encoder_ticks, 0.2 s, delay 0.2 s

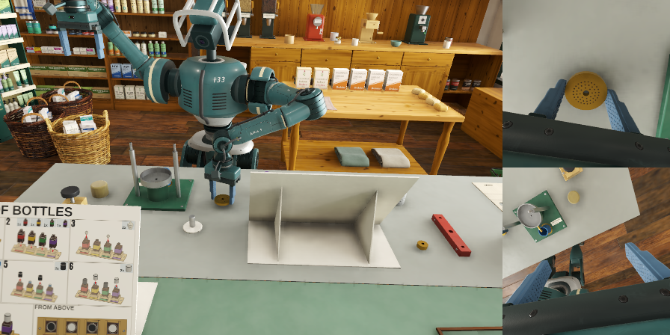R joints -13 142 42 79 -40 112 -155, 373 -303 464, 0 0 -100, 0 -100 0, 110. L joints 103 41 -118 113 91 -68 60, 411 165 28, 0 0 -100, -16 -99 0, 58. Torso joints 388. Base. Camera 1364 476 688, -86 -19 -47, -24 97 3
1901,3666,2521,2948,1595,3320,290,110,3216,2512,703,3330,3086,1275,2731,58,388,0,0,2048

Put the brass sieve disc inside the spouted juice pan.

1901,3667,2521,2946,1595,3321,289,110,3278,2407,767,3233,3209,1205,2783,48,388,0,0,2048
